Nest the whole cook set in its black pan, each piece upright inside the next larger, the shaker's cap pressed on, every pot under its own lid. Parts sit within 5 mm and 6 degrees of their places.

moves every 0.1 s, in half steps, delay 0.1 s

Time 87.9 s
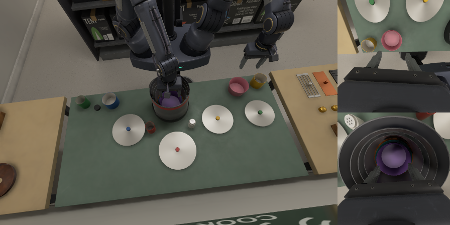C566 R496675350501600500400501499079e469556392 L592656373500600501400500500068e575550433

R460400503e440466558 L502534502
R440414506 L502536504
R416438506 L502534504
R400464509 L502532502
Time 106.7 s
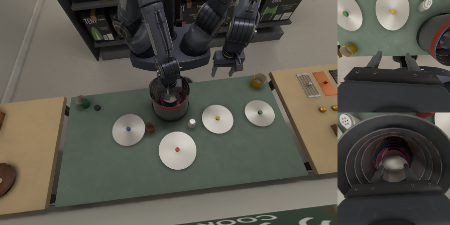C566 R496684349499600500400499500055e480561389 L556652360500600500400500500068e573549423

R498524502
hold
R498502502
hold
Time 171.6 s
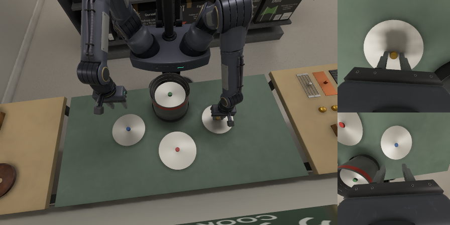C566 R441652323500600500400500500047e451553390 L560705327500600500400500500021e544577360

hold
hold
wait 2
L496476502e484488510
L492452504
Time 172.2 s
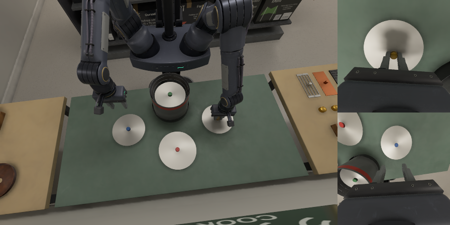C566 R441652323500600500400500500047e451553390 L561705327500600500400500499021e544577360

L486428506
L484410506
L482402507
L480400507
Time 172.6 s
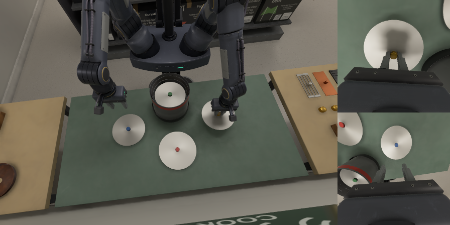C566 R441652323500600500400500500047e451553390 L557685328500600500400500499021e539564373

L476402507
L472402509
L464406513e480464567
L452410515
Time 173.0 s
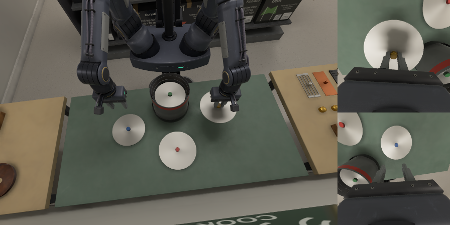C566 R441652323500600500400500500047e451553390 L551664330500600500400500499021e536555389

L438420518
L427434522
L415458524
L407480527
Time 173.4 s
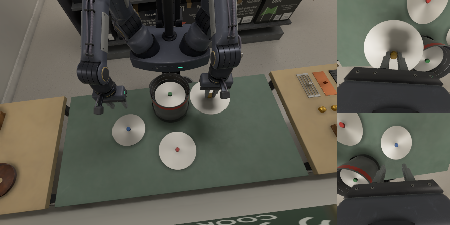C566 R441652323500600500400500500047e451553390 L538650334500600500400500499021e533550399

L403498529
L407510529500500500500e450506517
L419514524e452510513
L429514522
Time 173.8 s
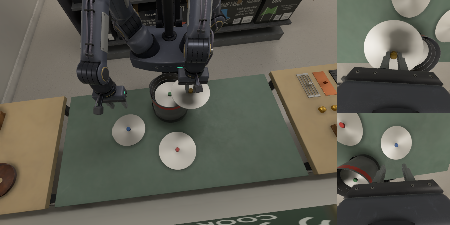C566 R441652323500600500400500500047e451553390 L517650339501600500400501499021e525550405

L446512518
L462508513
L480502507
hold
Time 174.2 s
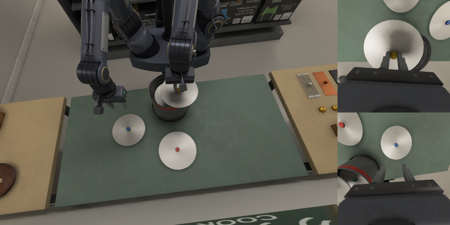C566 R441652323500600500400500500047e451553390 L506653342500600500400500499021e518552408

hold
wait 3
L502500504
hold
L502498502
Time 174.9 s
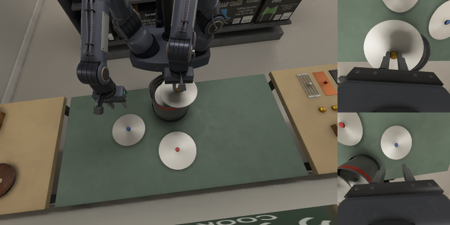C566 R441652323500600500400500500047e451553390 L506653343500600500400500499021e518552408

hold
hold
L479508519
L455516535
L453520539
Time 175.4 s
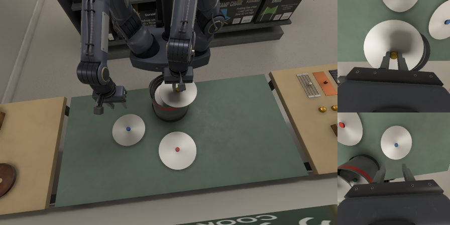C566 R441652323500600500400500500047e451553390 L503655345500600500400500500021e516552410

L461520531
L478518517
L494518506
L502520502
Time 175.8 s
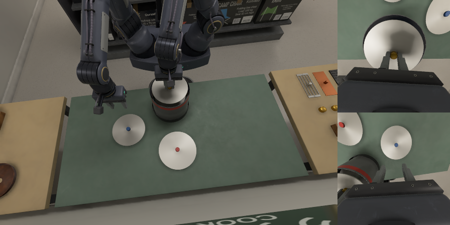C566 R441652323500600500400500500047e451553390 L496659350500600500400500499021e513553411

L502520502
L502518502
L500518502
L500522504
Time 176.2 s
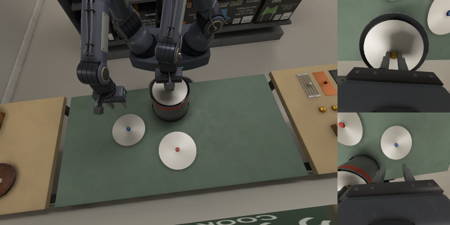C566 R441652323500600500400500500047e451553390 L496664350500600500400500499021e511555408

L502526502e484510488
L502524502
L502522502
L502512502
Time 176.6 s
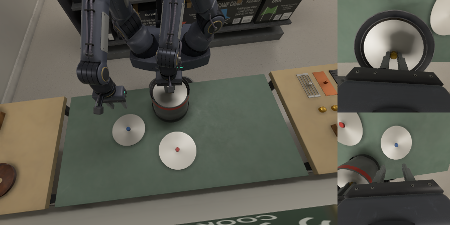C566 R441652323500600500400500500047e451553390 L496669350500600500400500499021e508557406

hold
hold
L500500502500500500519
hold
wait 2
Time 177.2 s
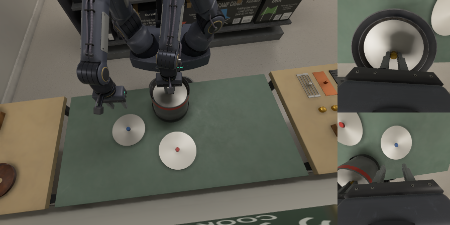C566 R441652323500600500400500500047e451553390 L496670350500600500400500499021e508557405

hold
hold
hold
hold
R500510498500500500493 L508472498
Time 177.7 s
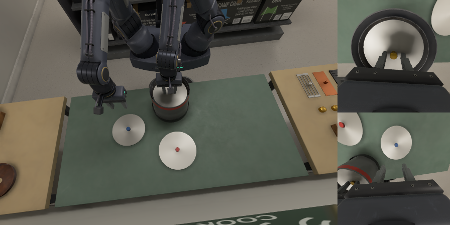C566 R441652323500600500400500500047e451553390 L496670350500600500400500499040e508557405

R498524494 L518444493
R496534492e513516472 L542432483
R496540490 L565436470
R496546488 L583454462
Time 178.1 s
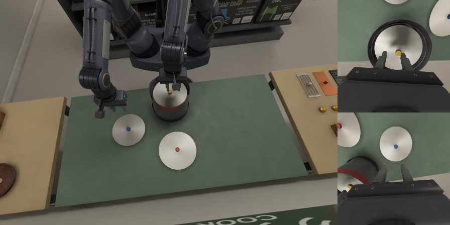C566 R440658321500600500400500500040e453555386 L502659347500600500400500500040e514553408

R492552486 L595470455
R492552486 L601482453e539498467
R494550488 L599490455e531502463
R494544490 L597492453
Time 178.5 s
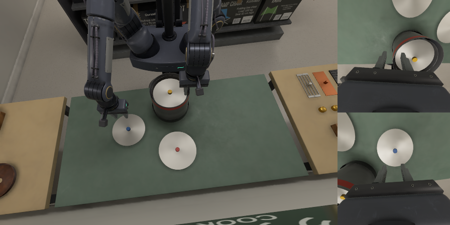C566 R439669317500600501400500500040e453561378 L523653337500600500400500499040e524551403

R494540490 L599494453
R496534492 L589496459
R496530494 L579496464
R496524496 L563496470
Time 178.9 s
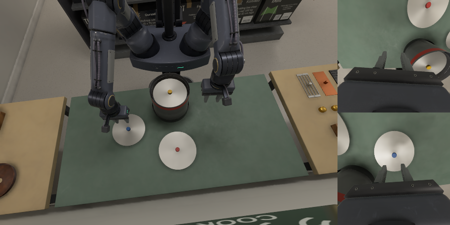C566 R437678315500600501400500500040e453566371 L543652327500600500400500499040e533552394

R496516496 L543498481
R498510498 L524498491
L508498500
L500498502
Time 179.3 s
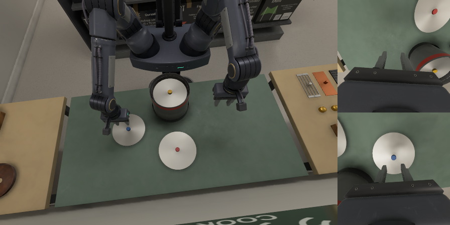C566 R437682314500600500400500500040e453568368 L551652323500600500400500499040e537554389

hold
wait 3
R502498502 L498498502
hold
hold
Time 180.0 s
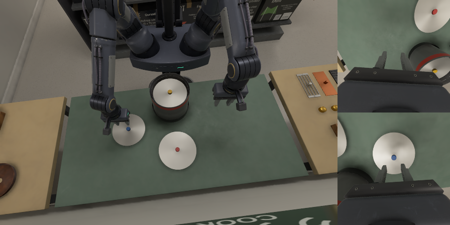C566 R437682314500600500400500500040e453568368 L551652323500600500400500499040e537554389

hold
R500522504500500502500
R498546504
R498562504
R498570502
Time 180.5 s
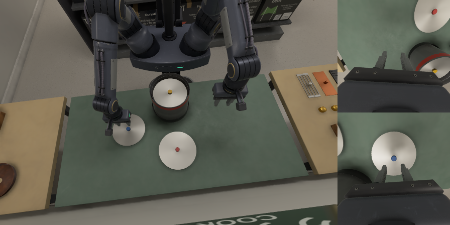C566 R437687314499600501400499500040e453571366 L551652323500600500400500499040e537554389

R500564502
R500554502
R500540502
R500528502
